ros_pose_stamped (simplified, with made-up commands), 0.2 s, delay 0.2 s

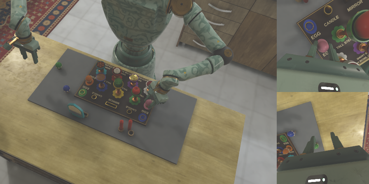R 569 -352 163, 13 -1 -99, -1 -100 1, 50. L 492 262 51, 28 -29 -91, -71 -71 0, 34. Base. Camera 1069 330 1096, -50 -12 -86, -37 92 9
right_pose: {position: {x: 0.5694, y: -0.3521, z: 0.1627}, orientation: {x: 0.998, y: -0.005, z: 0.067, w: 0.005}}
right_gripper: {position: 0.0504}
left_pose: {position: {x: 0.4924, y: 0.2617, z: 0.0515}, orientation: {x: 0.903, y: -0.375, z: 0.191, w: 0.080}}
left_gripper: {position: 0.0344}
base: {forward: 0.0000, left: 0.0000, turn_left: 0.000}

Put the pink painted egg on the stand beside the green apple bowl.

right_pose: {position: {x: 0.5694, y: -0.3524, z: 0.1625}, orientation: {x: 0.998, y: -0.005, z: 0.067, w: 0.005}}
left_pose: {position: {x: 0.4931, y: 0.2615, z: 0.0509}, orientation: {x: 0.903, y: -0.375, z: 0.191, w: 0.080}}
left_gripper: {position: 0.0503}
base: {forward: 0.0000, left: 0.0001, turn_left: 0.000}
